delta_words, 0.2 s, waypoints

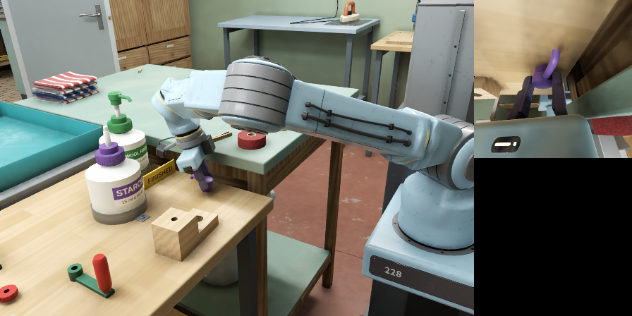R -88 443 839, 29 96 -5, 17 0 99, 30. Base. Camera 475, -2 43 90, 100 4 0

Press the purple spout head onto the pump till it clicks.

R up 24 away 1 ccw 6 close 30
